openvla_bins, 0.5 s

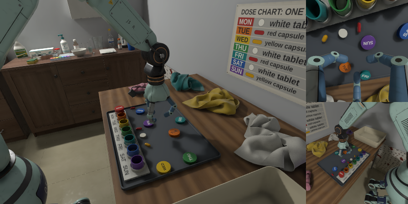R 19 61 677, 5 87 48, 42 -46 78, 47, tips 0 -32 132, 27 16 132, -28 16 132. Camera 1220, -6 -88 -48

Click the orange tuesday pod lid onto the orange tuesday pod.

174 159 112 129 138 135 84 128 128 128 128 128 128 128 128 128
